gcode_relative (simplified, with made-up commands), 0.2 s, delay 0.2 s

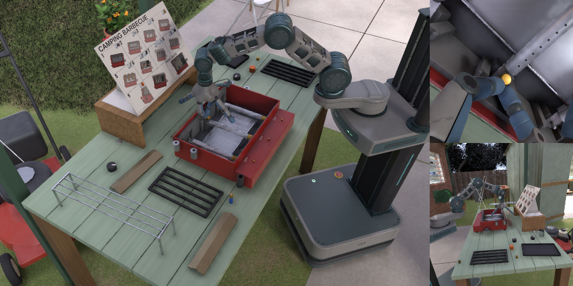R 662 -208 103, 0 1 -100, 73 69 0, 0, tips 0 -8 157, 123 0 139, 0 8 158, -124 0 138. Base. Camera 951 957 1167, -19 -67 -72, -96 28 -1

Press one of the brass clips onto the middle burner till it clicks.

G91 G1 X0.2 Y0.5 Z-7.9
M100 (thumb) 0.0 1.2 -0.7
M100 (index) -3.9 0.0 2.8
M100 (middle) 0.0 -0.3 0.1
M100 (ring) 3.5 0.0 2.6
